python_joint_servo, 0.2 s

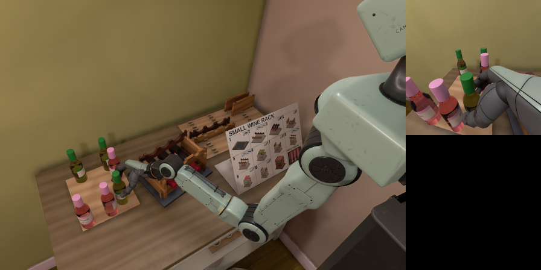R joints -34 7 99 13 -54 41, 535 419 111, -7 67 -74, 99 10 0, 60, tips 19 17 149, 30 95 150, 8 96 150, -13 49 80. Torso joints 753. Base. Camera -141 429 1012, 63 -34 -70, -42 -91 6
arm.servo_j([-0.598, 0.120, 1.735, 0.233, -0.944, 0.708])
arm.gripper.move(0.060)
arm.move_thumb(0.019, 0.017, 0.149)
arm.move_index(0.030, 0.095, 0.150)
arm.move_middle(0.008, 0.096, 0.150)
arm.move_ring(-0.013, 0.049, 0.080)
torso.move(0.753)
base.move(0.000, 0.000, 0.000)

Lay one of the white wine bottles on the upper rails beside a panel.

arm.gripper.move(0.051)
arm.move_thumb(0.019, 0.024, 0.149)
arm.move_index(0.030, 0.090, 0.150)
arm.move_middle(0.008, 0.091, 0.150)
